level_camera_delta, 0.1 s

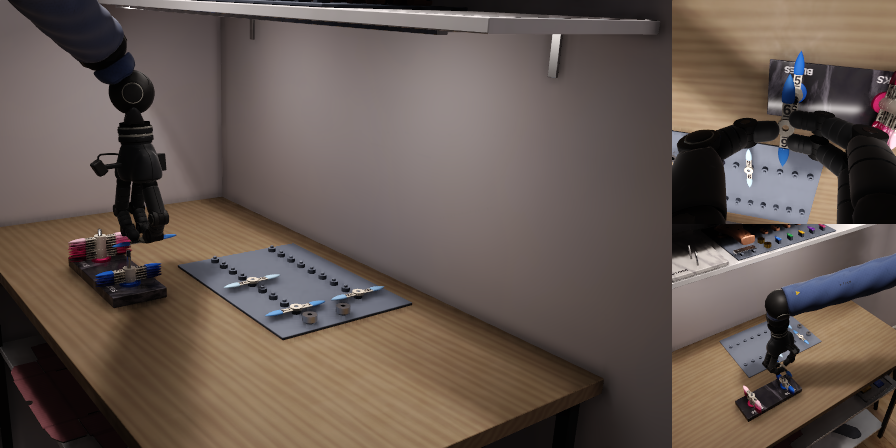R -329 430 1288, 7 100 -7, -61 10 78, 9, tips 0 -17 159, 15 15 160, -15 14 160. Base. Camera 534, 1 29 96, 100 -3 0

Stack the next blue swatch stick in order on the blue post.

R475507491499500501491t500504498i500498499m500498499 B500500500
